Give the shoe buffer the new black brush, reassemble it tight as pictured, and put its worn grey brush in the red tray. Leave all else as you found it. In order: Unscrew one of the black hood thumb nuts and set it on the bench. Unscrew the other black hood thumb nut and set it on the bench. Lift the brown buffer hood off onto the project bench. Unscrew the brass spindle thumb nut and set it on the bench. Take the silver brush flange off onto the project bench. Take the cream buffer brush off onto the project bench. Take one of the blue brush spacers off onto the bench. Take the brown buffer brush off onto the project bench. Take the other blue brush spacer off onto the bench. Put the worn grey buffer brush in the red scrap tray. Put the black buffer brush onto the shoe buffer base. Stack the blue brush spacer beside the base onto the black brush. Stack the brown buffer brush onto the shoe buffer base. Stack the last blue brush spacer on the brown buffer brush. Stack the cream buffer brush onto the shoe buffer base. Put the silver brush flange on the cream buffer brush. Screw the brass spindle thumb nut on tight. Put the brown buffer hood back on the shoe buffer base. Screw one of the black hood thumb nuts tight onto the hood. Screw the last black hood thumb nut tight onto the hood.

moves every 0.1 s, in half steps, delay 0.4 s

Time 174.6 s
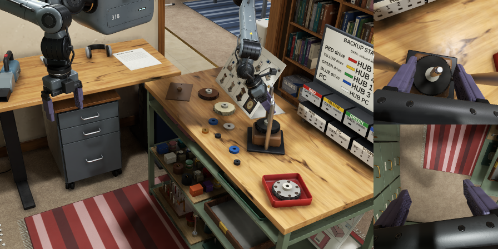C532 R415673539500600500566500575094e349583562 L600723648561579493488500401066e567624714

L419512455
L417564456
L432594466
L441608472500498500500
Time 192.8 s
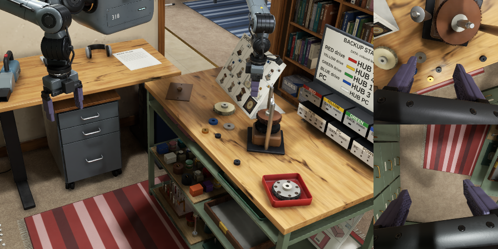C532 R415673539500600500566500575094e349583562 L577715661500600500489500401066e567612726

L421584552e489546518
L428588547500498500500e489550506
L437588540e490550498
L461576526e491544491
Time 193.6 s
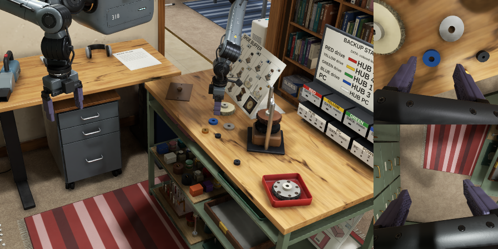C532 R415673539500600500566500575094e349583562 L543753683500600500490500401066e563631733

hold
L500518498e494516501
L500534498e490530501
L498536500
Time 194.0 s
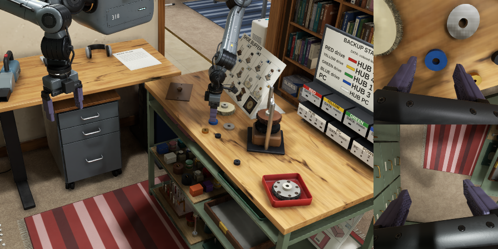C532 R415673539500600500566500575094e349583562 L541761685500600500489500401066e562635731

L502526500500500500460
L502514500500500500460
L500504500500500500460
hold
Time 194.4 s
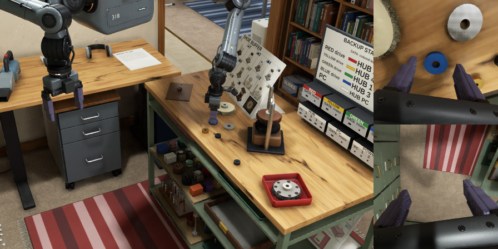C532 R415673539500600500566500575094e349583562 L541765685500600500489500401066e561639731

L500500500500500500460
L500500500500500500460
L500500500500500500490
L500500500500500500490
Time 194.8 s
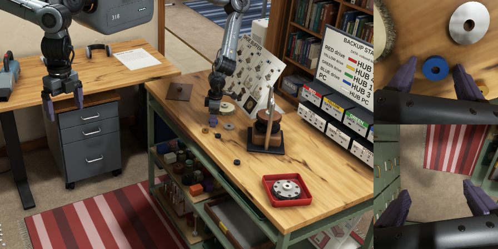C532 R415673539500600500566500575094e349583562 L541768685500600500489500401062e561641730

L500500500500500500490
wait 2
L502474500
L507444495
L526418484
L546404471
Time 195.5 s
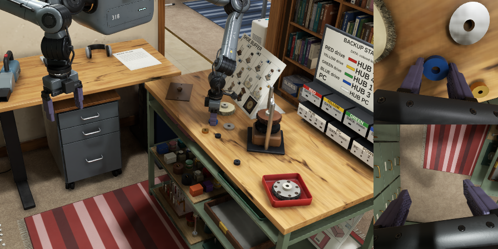C532 R415673539500600500566500575094e349583562 L541768685500600500489500401043e561641730

L565400458500502500500
L576402450e515446490
L579406446e515446480
L583408445
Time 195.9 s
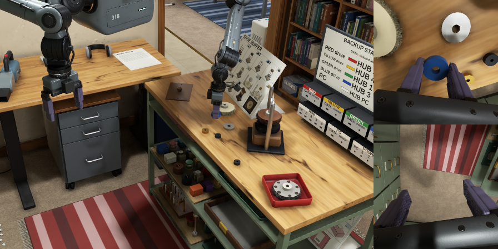C532 R415673539500600500566500575094e349583562 L545754682500600500489500401043e562635734

L585412445
L587414443
L588418440
L588422442
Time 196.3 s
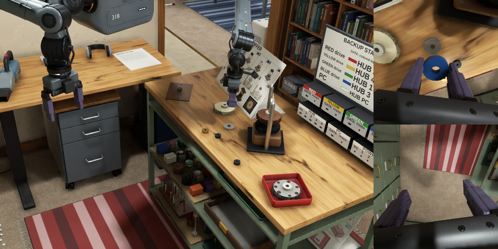C532 R415673539500600500566500575094e349583562 L562733671500600499489499401043e565623733

L590426440
Re500502500 L585440443e503460427
L559484461e499472437
L531524479500502498500e498500460
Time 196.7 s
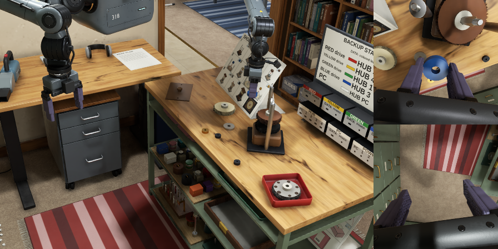C532 R415673539500600500566500575094e349583562 L581714659500600500489500401043e567615726

L511530494
hold
hold
hold
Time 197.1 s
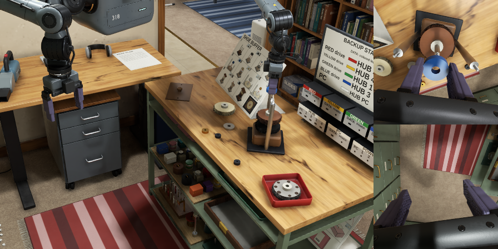C532 R415673539500600500566500575094e349583562 L596706649499600500488500401043e568608711

L500510498
L500520498
L500526500
L500528502
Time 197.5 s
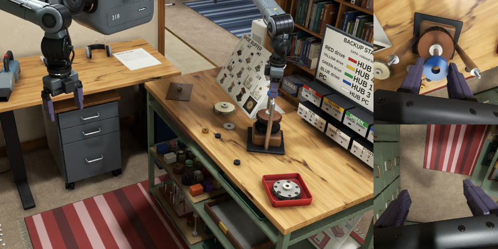C532 R415673539500600500566500575094e349583562 L597709649500600500488500401043e568610709

L500540500
L500554500
L498558500
L500552500
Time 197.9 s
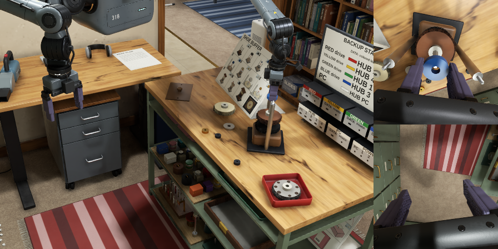C532 R415673539500600500566500575094e349583562 L597713648500600500488500401043e568612708

L500538500
L500526500500500500523
L500514500
hold
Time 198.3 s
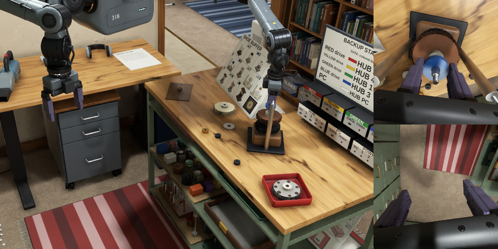C532 R415673539500600500566500575094e349583562 L597724648500600500488500401043e567618705

hold
hold
hold
hold
